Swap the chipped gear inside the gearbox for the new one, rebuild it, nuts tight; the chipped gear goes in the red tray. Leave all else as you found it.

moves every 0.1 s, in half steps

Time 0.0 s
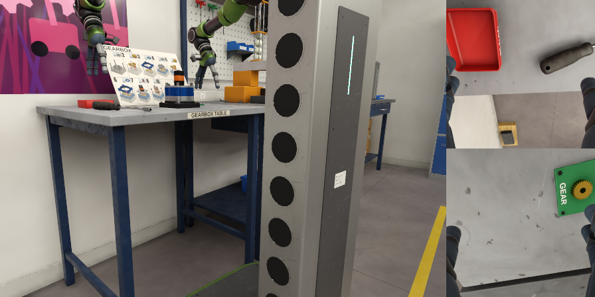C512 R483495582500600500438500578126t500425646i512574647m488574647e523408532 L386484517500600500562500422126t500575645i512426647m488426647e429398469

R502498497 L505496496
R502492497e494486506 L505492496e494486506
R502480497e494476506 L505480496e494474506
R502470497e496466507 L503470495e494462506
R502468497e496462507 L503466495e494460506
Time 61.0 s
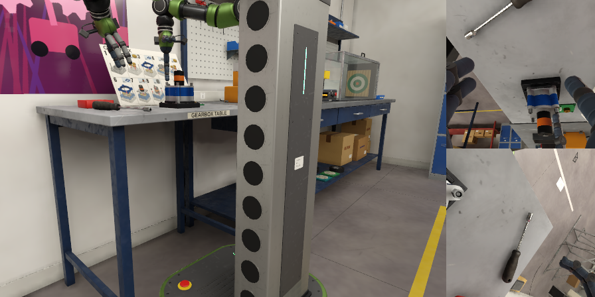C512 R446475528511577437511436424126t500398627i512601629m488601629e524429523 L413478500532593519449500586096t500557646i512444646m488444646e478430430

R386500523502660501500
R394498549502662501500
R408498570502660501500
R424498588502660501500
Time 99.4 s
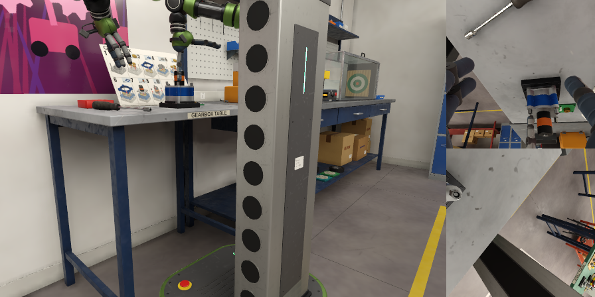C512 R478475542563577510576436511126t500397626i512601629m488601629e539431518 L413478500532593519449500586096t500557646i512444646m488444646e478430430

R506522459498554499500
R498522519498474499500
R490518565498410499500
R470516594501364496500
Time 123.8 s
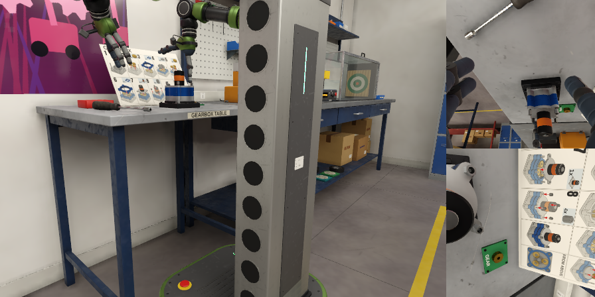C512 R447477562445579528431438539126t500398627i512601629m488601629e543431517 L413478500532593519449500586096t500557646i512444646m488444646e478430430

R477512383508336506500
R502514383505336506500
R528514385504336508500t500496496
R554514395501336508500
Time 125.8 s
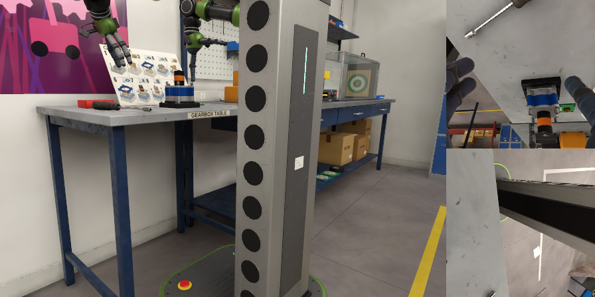C512 R486476537550577460560436452126t500399628i512601629m488601629e546431515 L413478500532593519449500586096t500557646i512444646m488444646e478430430

hold
R472498474500550500500t500497498
R443498453500600500500
R412496444500640500500
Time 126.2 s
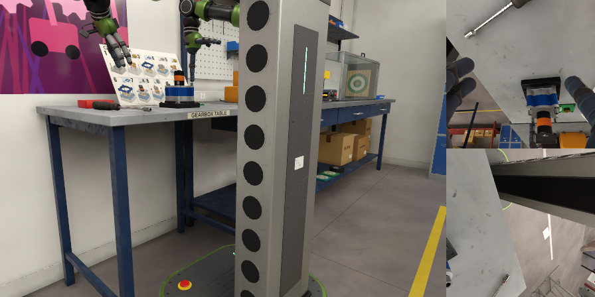C512 R480475533536577447542436436126t500397627i512601629m488601629e546431515 L413478500532593519449500586096t500557646i512444646m488444646e478430430

R395498459500654500500
R387498483500658500500
R384500509500660500500
R389500535500660500500
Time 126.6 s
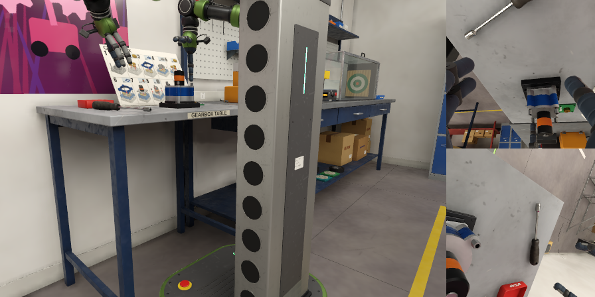C512 R461475530482577438478436427126t500397627i512601629m488601629e545431516 L413478500532593519449500586096t500557646i512444646m488444646e478430430

R400498557500660503500
R416500579502662501500
R438498596502662501500
R460500611500662500500
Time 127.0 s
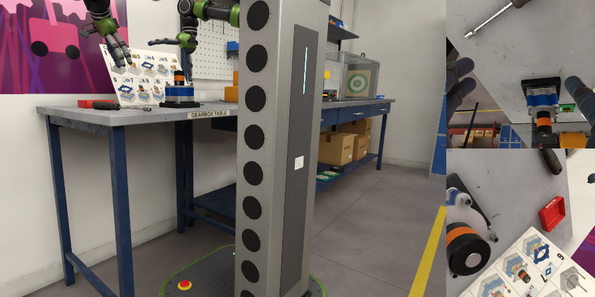C512 R446475543441577476428436472126t500397627i512601629m488601629e544431516 L413478500532593519449500586096t500557646i512444646m488444646e478430430

R486498616502660501500
R512500615502660501500
R538498611502660501500
R561498601502660501500
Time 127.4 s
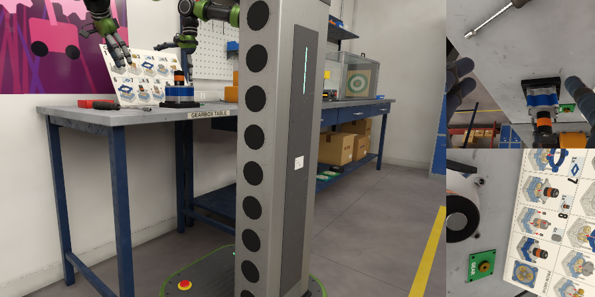C512 R447475563444577531433436538126t500397627i512601629m488601629e544431516 L413478500532593519449500586096t500557646i512444646m488444646e478430430

R582500587500660500500
R599500564500660500500
R612500541500660500500
R617498515501660498500
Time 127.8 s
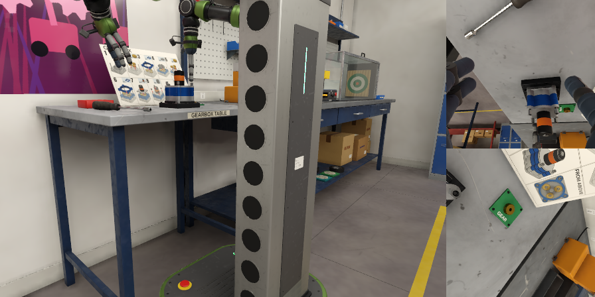C512 R464475575489577563488436576126t500397627i512601629m488601629e545431515 L413478500532593519449500586096t500557646i512444646m488444646e478430430

R619498491501660498500
R615498463501662498500
R603498438501662498500
R588500419500660500500
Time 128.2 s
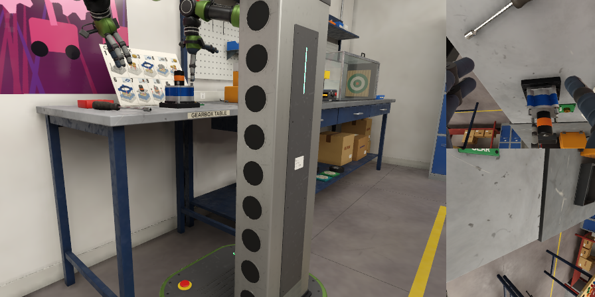C512 R483475569543577548552436557126t500397627i512601629m488601629e546431515 L413478500532593519449500586096t500557646i512444646m488444646e478430430

R566500402500660500500
R545500390500660500500
R520500389498652499500
R505512415498612499500
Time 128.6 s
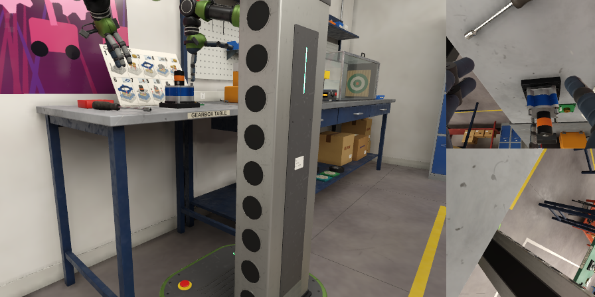C512 R491475551564577498577436497126t500397627i512601629m488601629e546431515 L413478500532593519449500586096t500557646i512444646m488444646e478430430

R499522459498554499500
R504522518500474500500
R501518567500408500500
R490514598501364496500
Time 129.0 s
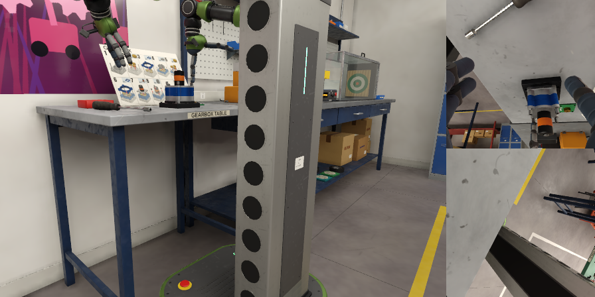C512 R490477554561579506579438506126t500398628i512601629m488601629e547431515 L414478500532593519449500586096t500557646i512444646m488444646e478429430

R468512607501346493500t500498498
R443512603502340491500
R420510587505338491500t500498498
R403510566506338492500
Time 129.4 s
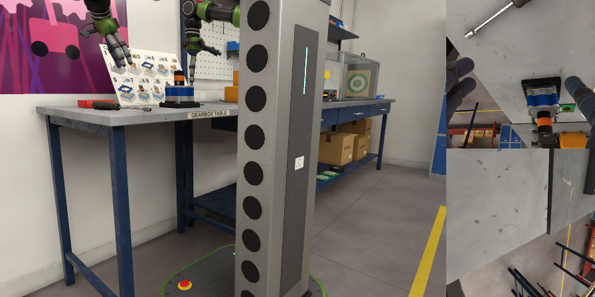C512 R481477571534579551546439565126t500397627i512601629m488601629e546431515 L413478500532593519449500586096t500557646i512444646m488444646e478430430

R391510542508338493500
R385510517508338496500
R385510489510338497500
R390512465508338499500
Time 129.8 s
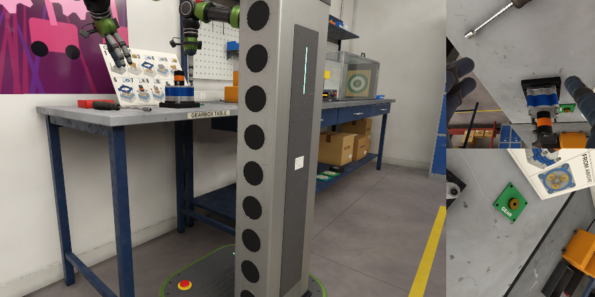C512 R460477574481579559479438576126t500395625i512601629m488601629e544431516 L413478500532593519449500586096t500557646i512444646m488444646e478430430

R401510438509336502500t500501500
R417512418508336503500
R439510399509336505500
R459512393508336506500t500500499
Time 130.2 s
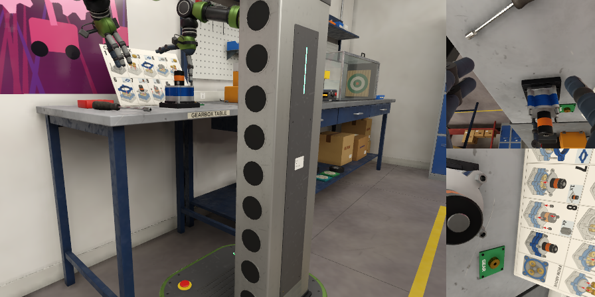C512 R446477559443579522427439531126t500398628i512601629m488601629e543431516 L413478500532593519449500586096t500557646i512444646m488444646e478430430

R484510387505336509500
R509512388503336510500
R532512390501336511500t500497497
R557510400499334512500
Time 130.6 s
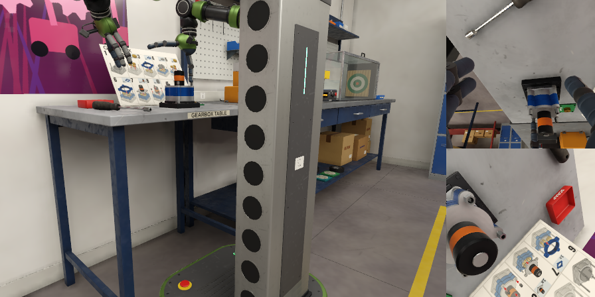C512 R448477540448579469429439463126t500400629i512601629m488601629e543431516 L413478500532593519449500586096t500557646i512444646m488444646e478430430

R579510414496334512500t500496496
R597512434494334511500t500495496
R610512456493334509500t500495495
R617512482492334507500t500495495
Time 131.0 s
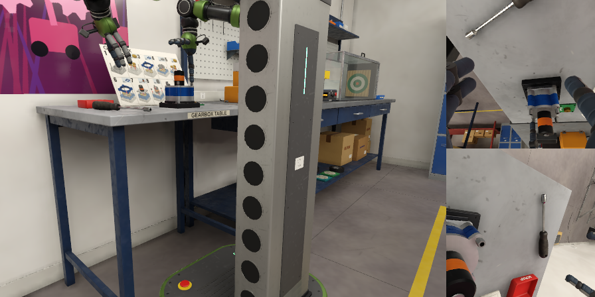C512 R464477529491579440485439422126t500398628i512601629m488601629e545431516 L413478500532593519449500586096t500557646i512444646m488444646e478430430

R620512512490334503500
R615512538489334501500t500495495
R601510556488342499500t500494494
R570498550490384497500t500493493
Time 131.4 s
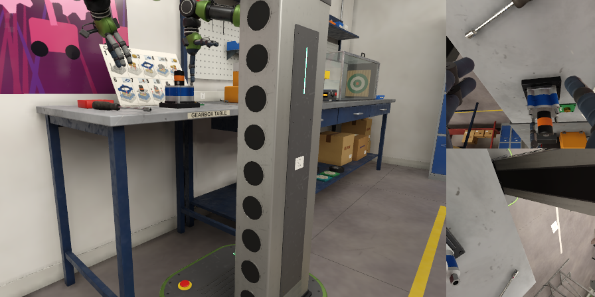C512 R482477534541579454551439439126t500400629i512601629m488601629e547431515 L413478500532593519449500586096t500557646i512444646m488444646e478430430

R540488531491434495500t500492492
R517486513491472495500t500492492
R506488505t500492493
Rt500496497
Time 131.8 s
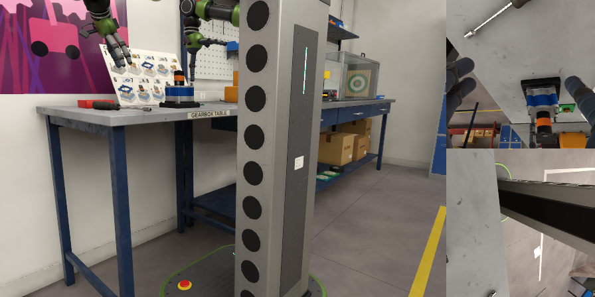C512 R486475538550577460560436452126t500394624i512601629m488601629e546431515 L413478500532593519449500586096t500557646i512444646m488444646e478430430

Rt500500499
Rt500503503
Rt500502502
R493500492500514500500
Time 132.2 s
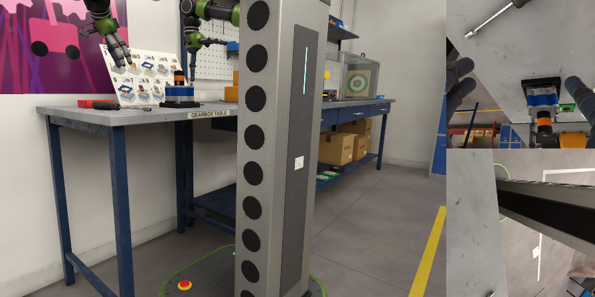C512 R486475537550576460560436453126t500397627i512601629m488601629e546431515 L413478500532593519449500586096t500557646i512444646m488444646e478430430

R479500481500538500500
R468498470500560500500
R460498464500574500500
R445498460500592500500
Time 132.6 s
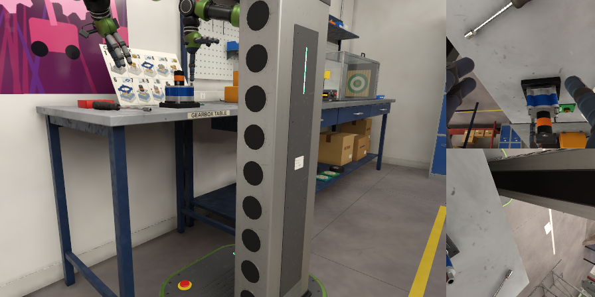C512 R480475533535576446542435436126t500397627i512601629m488601629e546431515 L413478500532593519449500586096t500557646i512444646m488444646e478430430

R424498464500616500500
R402500477500640500500
R388500497500654500500
R387500521500658500500
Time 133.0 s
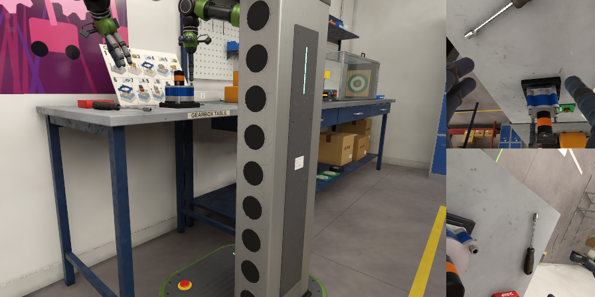C512 R463475529489577437486436425126t500397627i512601629m488601629e545431515 L413478500532593519449500586096t500557646i512444646m488444646e478430430

R393500546500660500500
R409500569502660501500
R426500589502662501500
R449498602502660501500
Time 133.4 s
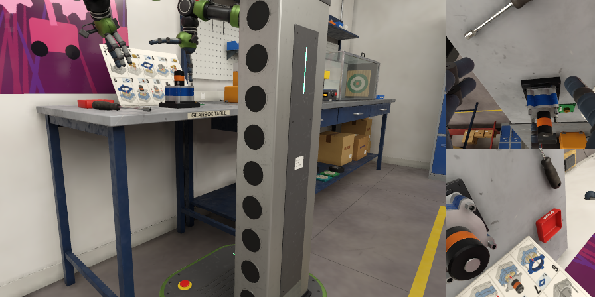C512 R447475541444577469432436464126t500397627i512601629m488601629e545431516 L413478500532593519449500586096t500557646i512444646m488444646e478430430

R471498612502660501500
R498500617500660500500
R525500615500660500500
R551500608500662500500
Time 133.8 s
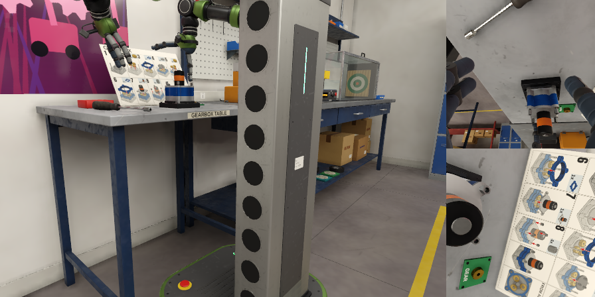C512 R446475561441577524429436530126t500397627i512601629m488601629e544431516 L413478500532593519449500586096t500557646i512444646m488444646e478430430

R573498592503660500500
R591498575503660500500
R606498552503660500500
R616500529500662500500
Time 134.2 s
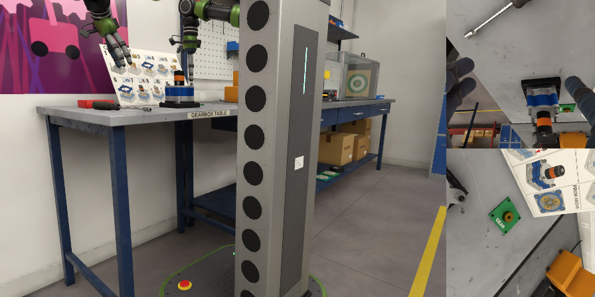C512 R461475574483577562479436574126t500397627i512601629m488601629e545431516 L413478500532593519449500586096t500557646i512444646m488444646e478430430

R622500503500662500500
R618500478500660500500
R608498452501660498500
R595498430501660498500
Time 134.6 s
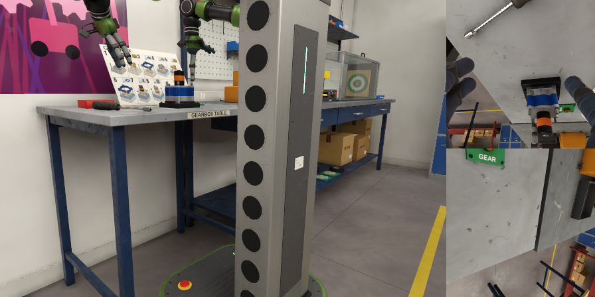C512 R481475571537577552545436562126t500397627i512601629m488601629e546431515 L413478500532593519449500586096t500557646i512444646m488444646e478430430

R578496409501660498500
R557498394500660500500
R531498385500660500500
R512506400500634500500
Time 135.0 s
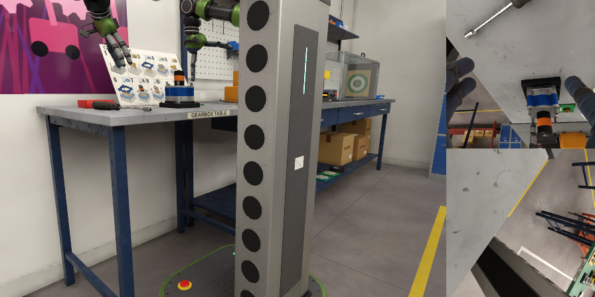C512 R491475553564577504577436504126t500397627i512601629m488601629e546431515 L413478500532593519449500586096t500557646i512444646m488444646e478430430

R500518434498586499500
R501524488498514499500
R501518544498440499500
R498518584498384499500
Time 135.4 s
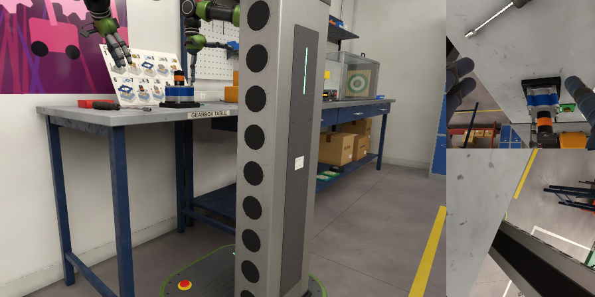C512 R490477551562578500578438499126t500399628i512601629m488601629e546431515 L413478500532593519449500586096t500557646i512444646m488444646e478429430

R479514605499352494500t500498498
R455514607501340493500t500498497
R432512594503338492500t500497497
R413512577505338491500
